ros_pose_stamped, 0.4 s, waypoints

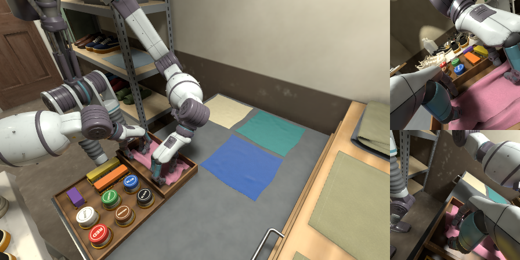R 309 -67 33, -1 -5 -100, 20 98 -5, 32, tips 21 32 153, 30 84 154, 6 84 155. L 482 -93 33, -1 -13 -99, 20 97 -13, 31, tips 21 -32 153, 30 -84 154, 6 -84 155. Base. Camera 804 -412 606, -39 66 -64, 87 50 -2
right_pose: {position: {x: 0.3093, y: -0.0667, z: 0.0332}, orientation: {x: -0.101, y: -0.994, z: 0.027, w: 0.002}}
right_gripper: {position: 0.0317}
right_thumb: {thumb_x: 0.0212, thumb_y: 0.0317, thumb_z: 0.1535}
right_index: {index_x: 0.0297, index_y: 0.0839, index_z: 0.1545}
right_middle: {middle_x: 0.0056, middle_y: 0.0837, middle_z: 0.1547}
left_pose: {position: {x: 0.4817, y: -0.0928, z: 0.0330}, orientation: {x: -0.102, y: -0.993, z: 0.067, w: 0.000}}
left_gripper: {position: 0.0313}
left_thumb: {thumb_x: 0.0215, thumb_y: -0.0321, thumb_z: 0.1533}
left_index: {index_x: 0.0296, index_y: -0.0841, index_z: 0.1542}
left_middle: {middle_x: 0.0059, middle_y: -0.0837, middle_z: 0.1545}
base: {forward: 0.0000, left: 0.0000, turn_left: 0.000}

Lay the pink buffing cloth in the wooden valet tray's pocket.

right_pose: {position: {x: 0.3092, y: -0.0670, z: 0.0315}, orientation: {x: -0.102, y: -0.995, z: 0.015, w: 0.002}}
right_gripper: {position: 0.0207}
right_thumb: {thumb_x: 0.0212, thumb_y: 0.0377, thumb_z: 0.1535}
right_index: {index_x: 0.0297, index_y: 0.0789, index_z: 0.1545}
right_middle: {middle_x: 0.0056, middle_y: 0.0777, middle_z: 0.1547}
left_pose: {position: {x: 0.4817, y: -0.0912, z: 0.0313}, orientation: {x: -0.100, y: -0.994, z: 0.052, w: -0.002}}
left_gripper: {position: 0.0223}
left_thumb: {thumb_x: 0.0214, thumb_y: -0.0371, thumb_z: 0.1532}
left_index: {index_x: 0.0296, index_y: -0.0801, index_z: 0.1542}
left_middle: {middle_x: 0.0059, middle_y: -0.0784, middle_z: 0.1545}
base: {forward: -0.0001, left: 0.0000, turn_left: 0.000}
